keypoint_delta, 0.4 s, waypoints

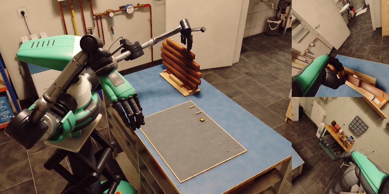R -79 503 619, 0 100 0, 69 0 -72, 96, tips 15 -12 123, 21 106 124, 4 106 125, -13 107 122, -28 104 102. L 242 777 1593, 2 100 1, -22 1 -98, 21, tips 14 -29 125, 24 -63 125, 7 -65 126, -10 -40 66, -21 -39 59. Base. Camera 1096, -3 58 81, 100 5 0

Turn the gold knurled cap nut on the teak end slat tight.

R499499500 L500502499491500522505500477t502491497i499503499m499505497r500500496l501499496 B500500500
